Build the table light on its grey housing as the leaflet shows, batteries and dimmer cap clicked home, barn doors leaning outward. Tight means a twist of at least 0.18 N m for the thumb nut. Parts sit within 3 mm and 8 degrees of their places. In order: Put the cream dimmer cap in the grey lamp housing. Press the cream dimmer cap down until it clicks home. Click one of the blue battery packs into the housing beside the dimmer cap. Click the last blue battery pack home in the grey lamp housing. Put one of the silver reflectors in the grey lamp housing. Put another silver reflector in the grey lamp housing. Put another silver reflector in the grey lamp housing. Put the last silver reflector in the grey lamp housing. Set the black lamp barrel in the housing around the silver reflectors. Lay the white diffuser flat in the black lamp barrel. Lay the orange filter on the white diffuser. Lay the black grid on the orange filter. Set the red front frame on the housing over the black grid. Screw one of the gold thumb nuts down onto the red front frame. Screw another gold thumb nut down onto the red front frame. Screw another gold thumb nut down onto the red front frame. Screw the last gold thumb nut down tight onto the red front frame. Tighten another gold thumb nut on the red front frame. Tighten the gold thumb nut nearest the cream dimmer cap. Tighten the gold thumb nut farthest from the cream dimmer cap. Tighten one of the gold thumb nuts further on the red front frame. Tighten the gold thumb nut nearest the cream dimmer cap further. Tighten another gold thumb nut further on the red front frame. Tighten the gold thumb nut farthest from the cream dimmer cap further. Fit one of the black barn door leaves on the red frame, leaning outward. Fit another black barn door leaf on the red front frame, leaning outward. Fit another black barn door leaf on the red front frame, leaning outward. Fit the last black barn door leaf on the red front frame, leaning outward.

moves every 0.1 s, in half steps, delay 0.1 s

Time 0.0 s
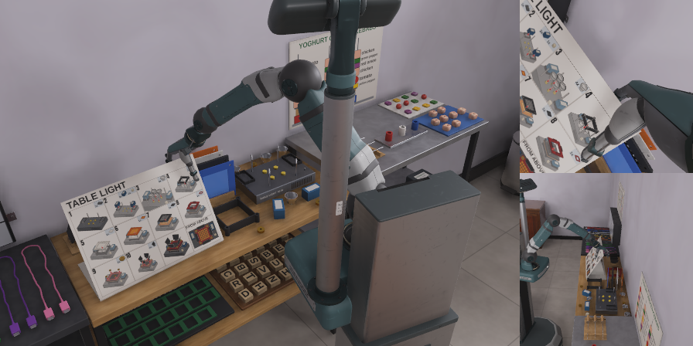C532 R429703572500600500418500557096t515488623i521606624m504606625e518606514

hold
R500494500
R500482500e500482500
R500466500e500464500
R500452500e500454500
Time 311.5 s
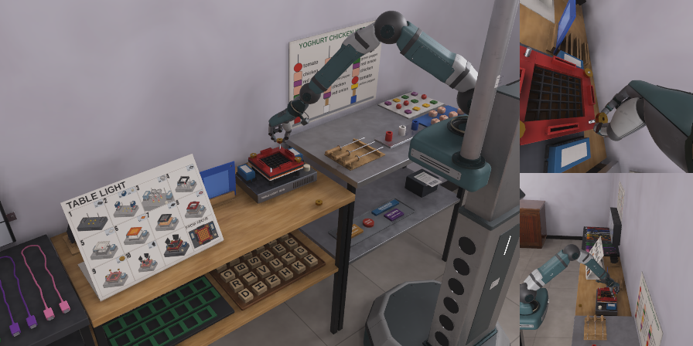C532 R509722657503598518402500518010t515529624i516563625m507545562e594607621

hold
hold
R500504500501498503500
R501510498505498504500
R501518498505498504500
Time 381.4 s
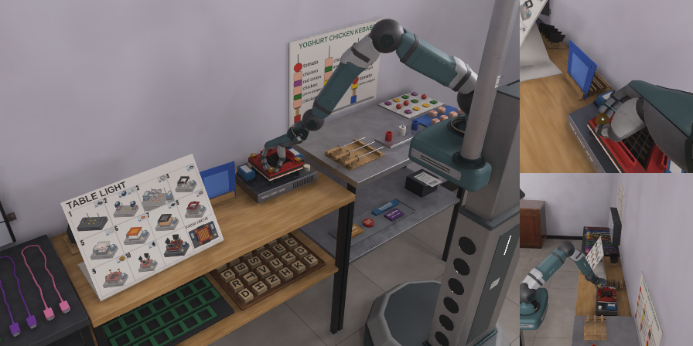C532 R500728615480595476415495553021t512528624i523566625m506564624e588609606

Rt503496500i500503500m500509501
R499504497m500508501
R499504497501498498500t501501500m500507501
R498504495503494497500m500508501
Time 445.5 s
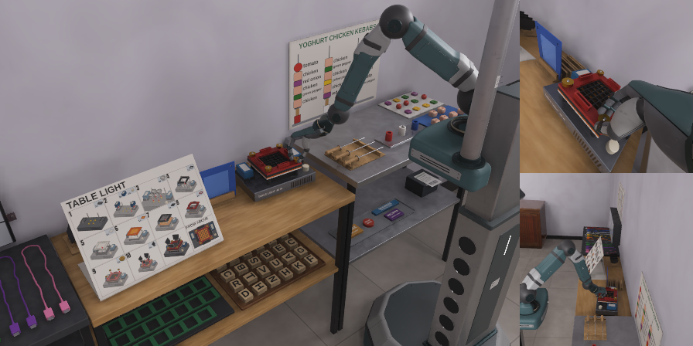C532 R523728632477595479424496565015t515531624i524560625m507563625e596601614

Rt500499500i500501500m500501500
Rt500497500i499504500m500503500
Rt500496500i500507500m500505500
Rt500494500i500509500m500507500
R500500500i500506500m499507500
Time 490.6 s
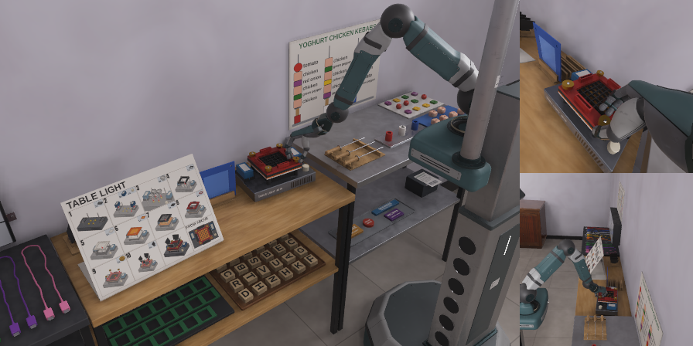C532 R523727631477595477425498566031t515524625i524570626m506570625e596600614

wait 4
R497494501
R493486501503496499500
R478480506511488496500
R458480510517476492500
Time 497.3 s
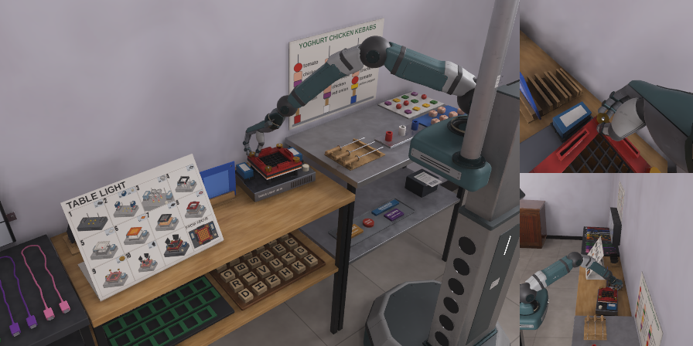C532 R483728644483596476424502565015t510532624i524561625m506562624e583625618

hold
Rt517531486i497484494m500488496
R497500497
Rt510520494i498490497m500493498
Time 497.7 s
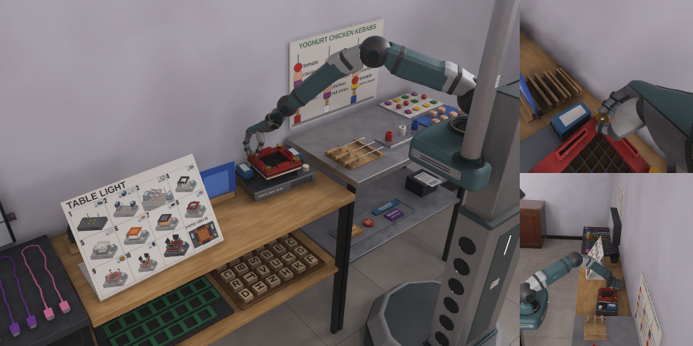C532 R483728644483596476424502565015t513531624i524562625m506561624e583625618

Rt500504499i500498499m500499499
Rt498499500i500501500m499502500
Rt499497500i500504500m500504500
Rt501493500i500507500m500508501
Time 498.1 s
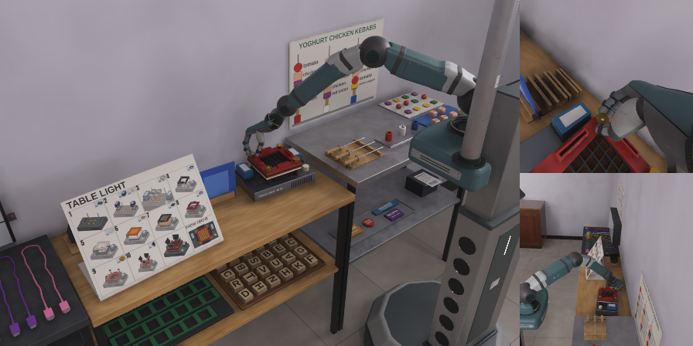C532 R483728644483596476424502565019t511529624i524563625m505563624e583625618

Rt503493500m501509501
Rt503496500m501505501
R502500501t502500500i500501500m501500500
R502500501502498501500m500498500
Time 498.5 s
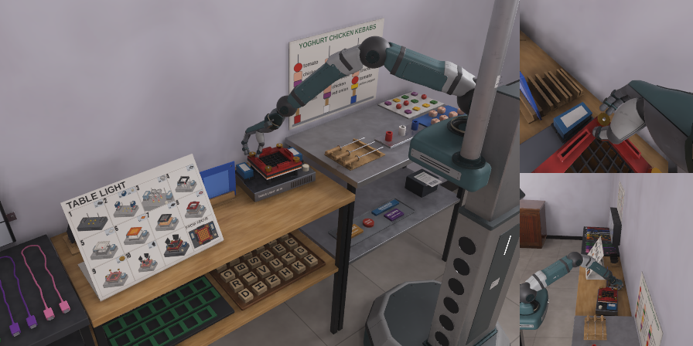C532 R483728643483596476424502565033t514523624i524570625m507571625e583625618

R498500499505492498500t501501500
R497500497512482497500
R496500494523470493500
R498498495530460491500
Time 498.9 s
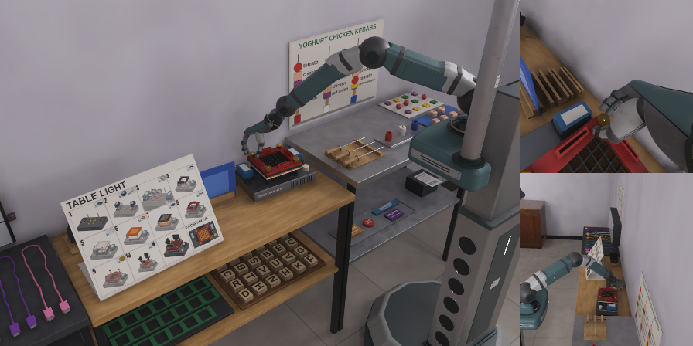C532 R482729643486597481418500558031t515524624i524570625m506570625e582625617

R500498496533454488500
R502498496536452487500
R500500496536450487500
R499500497537450490500
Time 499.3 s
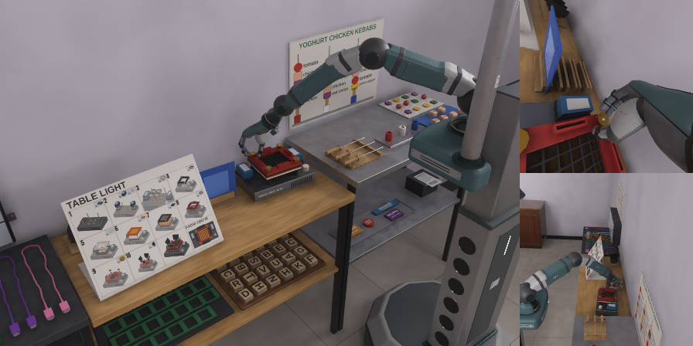C532 R483728643498600507402497522031t515524624i524570625m506570625e582626616

R502500496534454491500
R502500496530460491500
R501500498520472494500
R501502498512484497500
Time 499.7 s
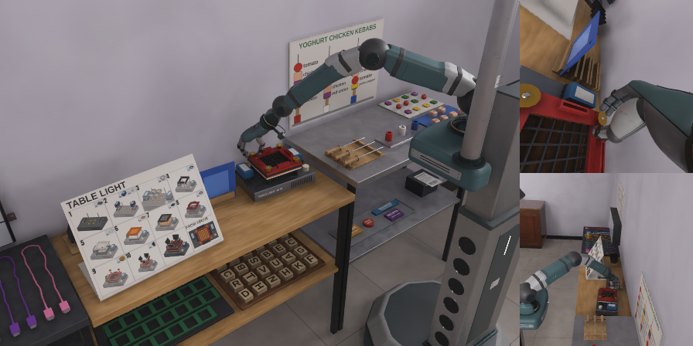C532 R483728644499596527400501493031t515524624i524570625m506570625e581626615

R501500498505492498500
hold
hold
R499500502500500500500
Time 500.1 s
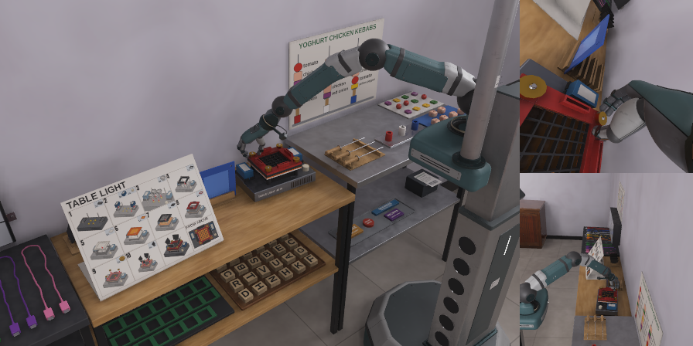C532 R483728643499595530401502489031t515524624i524570625m506570625e581626615

hold
R502500501
hold
hold
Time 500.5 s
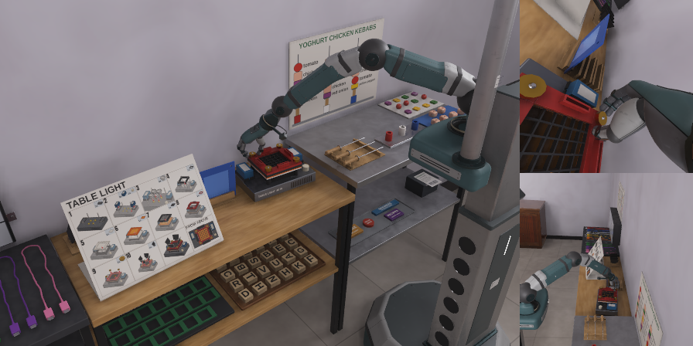C532 R483728643499595530401502489031t515524624i524570625m506570625e581626615

R500500500
Rt500503500i500497500m500497500
Rt500505500i500495500m500496500
Ri500495500m500496500
R501500498t500504500i500495500m500496500
Rt500504500i500495500m500496500
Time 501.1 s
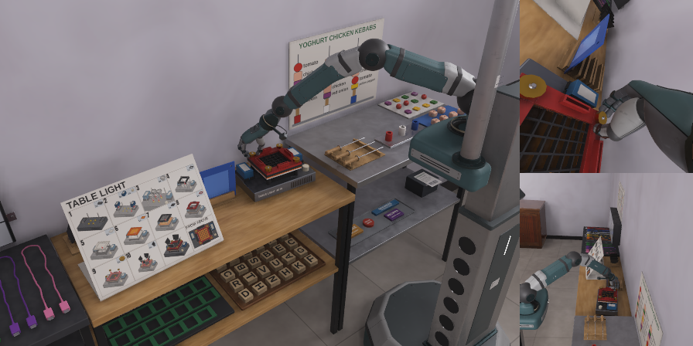C532 R483729643499595530401502489021t515528624i524565626m506565625e581626615

R500500500491510500500t500501500i500500499m500496500
R501498503481524498500t500499500i500501500m500498500
R501498503477530498500t501510497i499494498m500497498
R499498502478532501500t503520494i498488497m500492496
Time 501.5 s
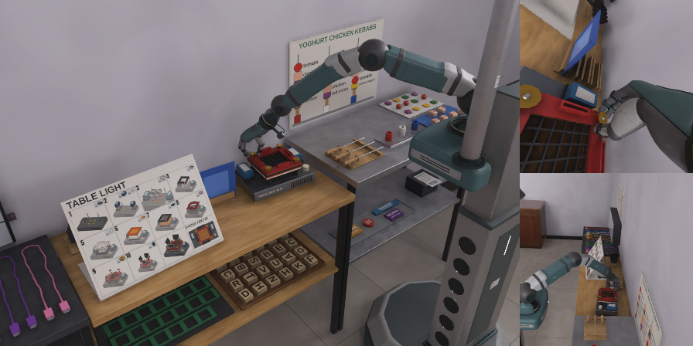C532 R483728643502598521400502500021t514528625i524565625m506564626e581627615

R499500502477532503500t502519494m500491496
R501498503477532503500t503521493i498489497m499489496
R501498503478532506500t504521493
R501500503480532506500t505522493
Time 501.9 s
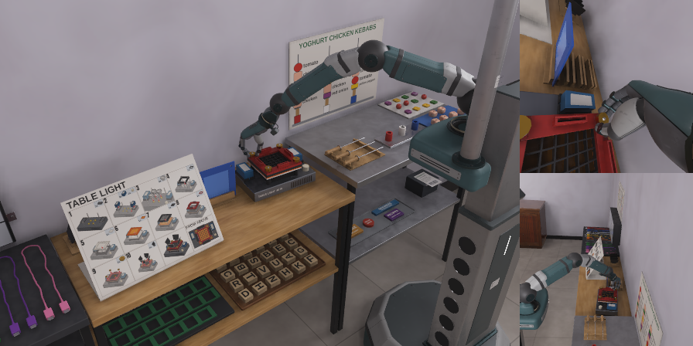C532 R483728643503600504403502523016t513531624i523561625m506564625e581628616

R502500505479532508500t505525491i499489496m499487494
R502500505479534508500t506527489i498489495m499485493
R503500503478534510500t507529488i498489495m499484493
R503500503480532511500i498490496
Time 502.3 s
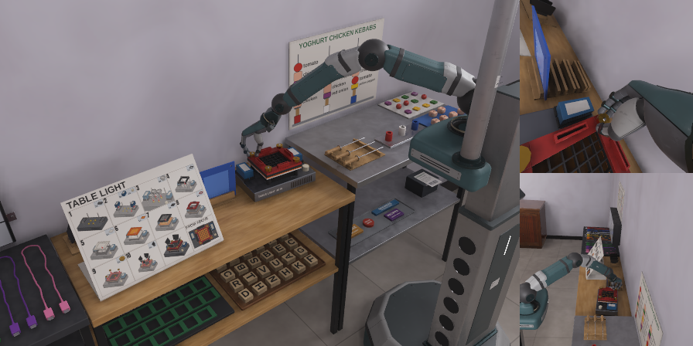C532 R483728643495599487412502548015t511532623i524559624m505564625e582627617

R503500503482530512500
R501500503481530513500
R499502502485522509500
R499502502493510506500t512528489i497489496
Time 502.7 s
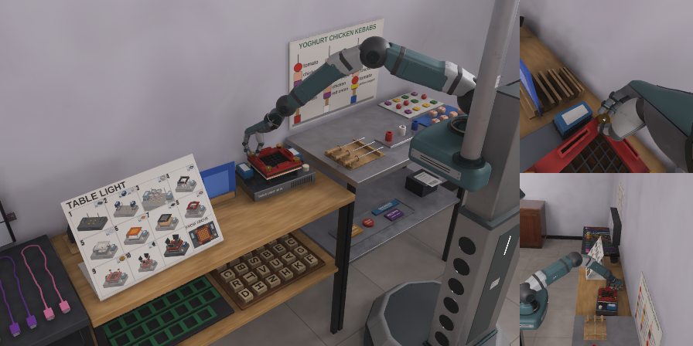C532 R483728643483596477423502563014t508532623i524559624m505564624e583625617

R500502500497504501500
hold
Rt514528488
R498502499
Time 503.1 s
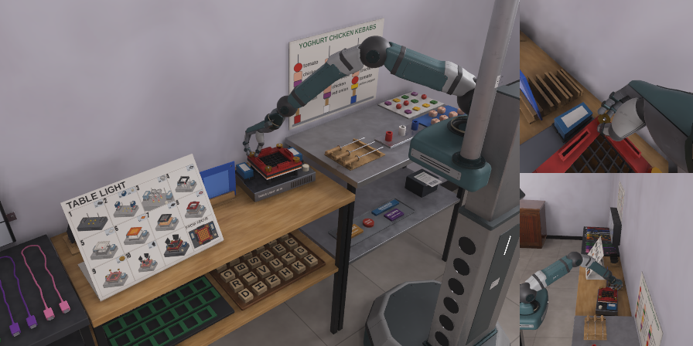C532 R483728643483596476424502564014t509532623i524559625m505564624e583625617

hold
hold
R500500500500500500500
hold
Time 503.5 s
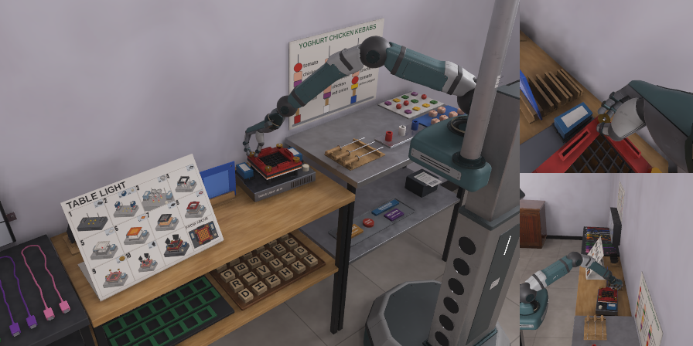C532 R483728643483596476424502564014t510532623i524559625m505564624e583625617

hold
Rt513528488i497488495m501484494
Rt510520493i498491497m501489496
Rt502506499i500497499m500497499
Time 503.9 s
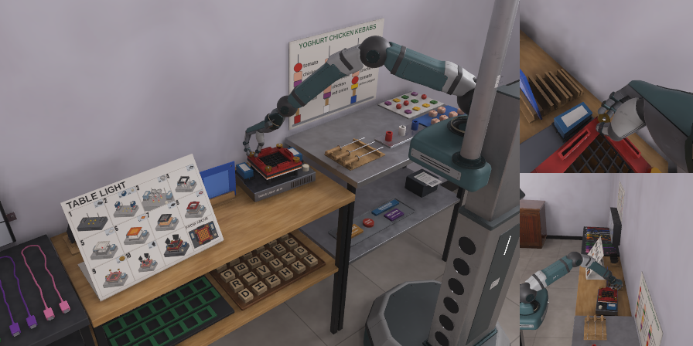C532 R483728643483596476423502564015t512532624i524560625m505564624e583625618

Rt499499500i500501500m499501500
Rt499497500i500503500m499503500
Rt500494500i500507500m500505500
Rt503493500i500509500m501507500
Rt504495500
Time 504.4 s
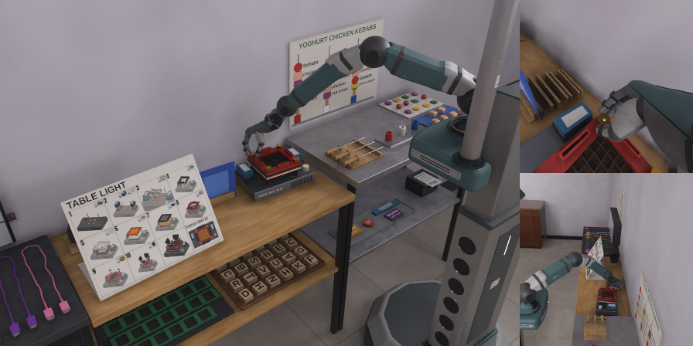C532 R483728643483596476423502564025t511527624i524565625m504569625e583625617

Rt503498500i500503500m501500500
R500500500
R500500500504494500500
R498500499511486496500t501501501m501499501
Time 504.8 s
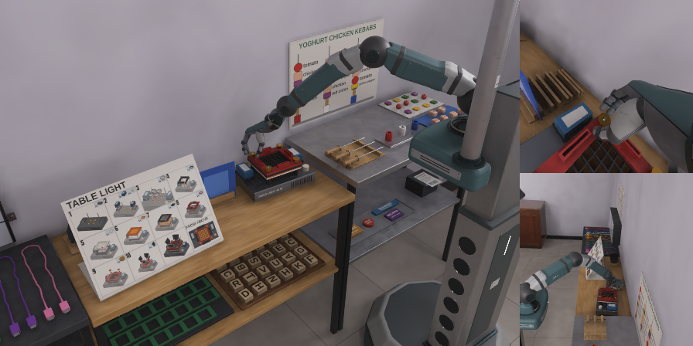C532 R483728643483596476424502564032t514523624i524570625m506571625e583625617

R498500499520472494500
R499500497528460491500
R499500497533454488500
R499500497535452489500
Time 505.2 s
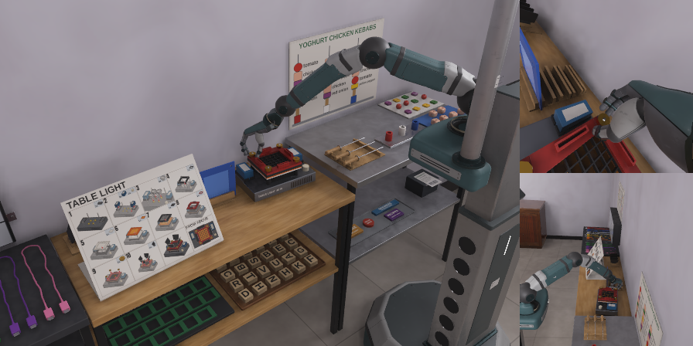C532 R482728643490599487413498549031t515524625i524570625m506570626e582626617

R502498496537450490500
R502500496535450489500
R502500496535454489500
R502500496531458489500
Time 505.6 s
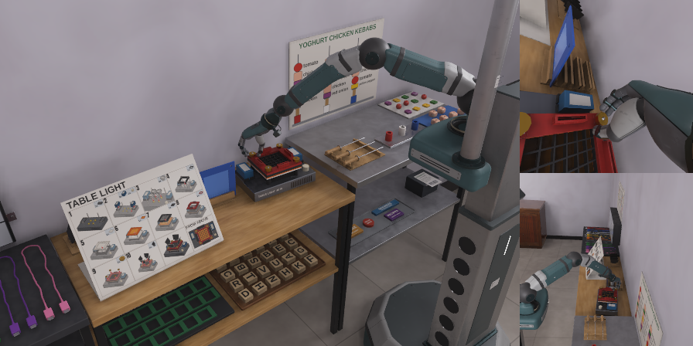C532 R483728643499599512401497515030t515524625i524570625m507570626e582626616

R501500498523470493500
R501500498514482497500
R501500498507490499500
hold
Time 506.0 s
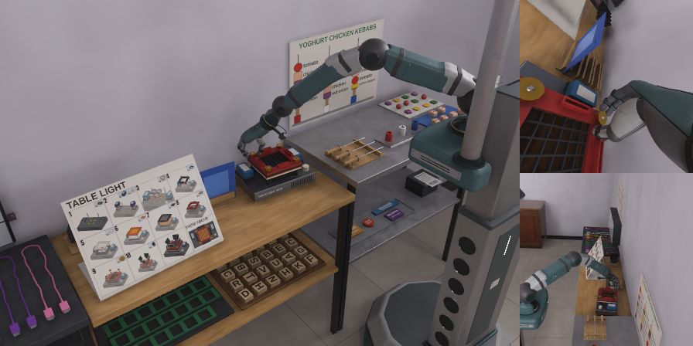C532 R483729644499596529400501491030t515524625i524570625m507570626e581626615

R500500500
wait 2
Rt500502500m500498500
Rt500506500i500496501m500494500
hold
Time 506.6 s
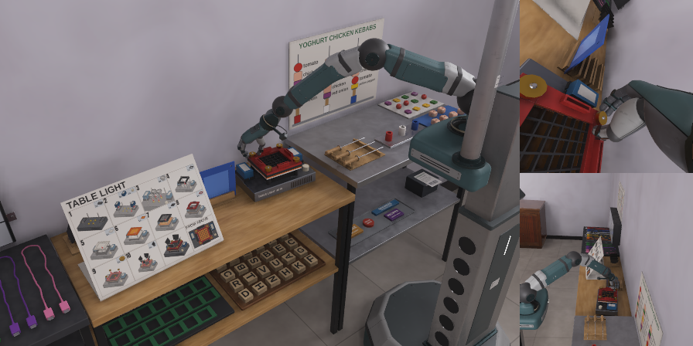C532 R483728643499595530401502490030t515525625i524570625m507569626e581626615

Rt500506500i500495500m500494500
Rt500505500i500492500m500494500
Rt500501499i500495499m500499499
Rt501513496i498493498m500494497
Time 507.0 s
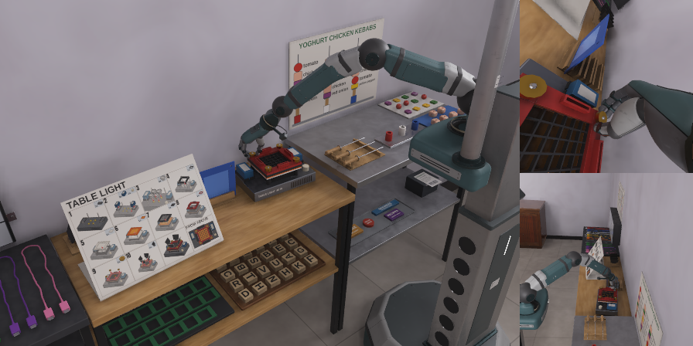C532 R483728643499595530401502490019t515530625i525565627m507563626e581626615

Rt502525491i497488496m499489495
Rt503528489i497486495m499488494
Rt503526490
Rt504526490i498485495m499488495
R500498500494508499500
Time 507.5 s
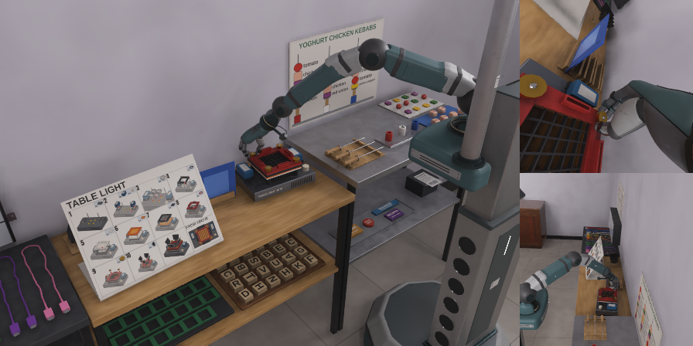C532 R483729643499596530401502490016t515532624i524564626m506562625e581626615

R499498502483520499500
R499498502478528499500t504528489i498485495m500488495
R499498502476532500500t505531487i497484494m500486494
R499498502477532503500t507531487
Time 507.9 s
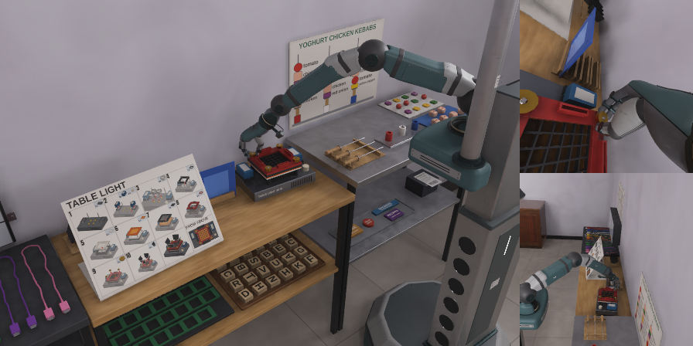C532 R483729643503598518400502504015t512532624i524563626m505562625e581627615

R499498502477532503500
R501498503479532504500t510531487
R501498503478534506500
R502498501477534507500
